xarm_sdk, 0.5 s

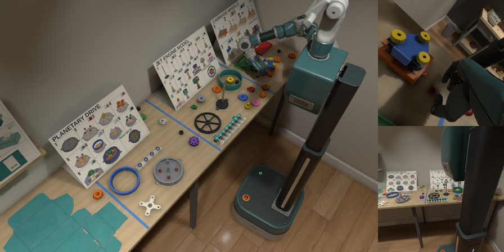R 371 -326 25, -1 1 -100, -100 0 1, 15, tips 18 26 107, 17 68 107, 6 43 75, -10 40 66, -21 39 59. Base. Camera -65 1089 1351, 34 -51 -79, -84 -55 0
arm.set_servo_cartesian([370.8, -326.1, 25.3, 179.2, 0.5, -89.9])
arm.set_gripper_position(129)
arm.move_thumb(17.7, 26.1, 106.6)
arm.move_index(17.4, 68.2, 107.5)
arm.move_middle(6.0, 43.2, 74.5)
arm.move_ring(-9.6, 40.1, 66.2)
arm.move_little(-21.2, 38.7, 59.5)
base.move(0.0, 0.0, 0.0)

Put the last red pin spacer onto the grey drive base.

arm.set_servo_cartesian([370.5, -324.8, 20.0, 179.5, 0.3, -89.8])
arm.set_gripper_position(130)
arm.move_thumb(17.7, 25.9, 106.6)
arm.move_index(17.3, 68.2, 107.4)
arm.move_middle(6.0, 43.2, 74.6)
arm.move_ring(-9.7, 40.1, 66.3)
arm.move_little(-20.7, 38.7, 59.9)
base.move(0.1, 0.2, 0.0)
